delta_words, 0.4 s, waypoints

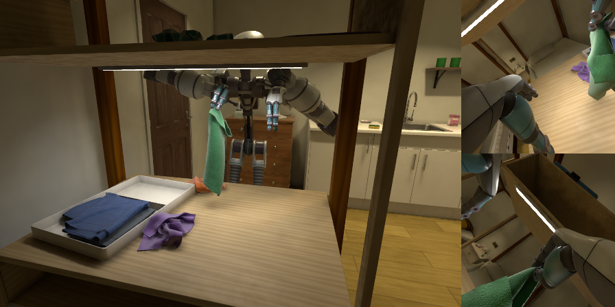R -63 109 1135, -26 57 -78, 25 -75 -62, 0, tips 19 45 152, 30 64 155, 6 64 155. L 185 188 1155, 0 100 -2, 17 2 98, 118, tips 21 11 153, 30 -127 154, 6 -128 154. Base. Camera 1383, 0 27 96, 100 0 0

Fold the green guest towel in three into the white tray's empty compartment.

R up 2 away 1 tipaway 0t506531487i498475488m500488493 L up 19 close 1t500499500i500500501m500500500 B500500500
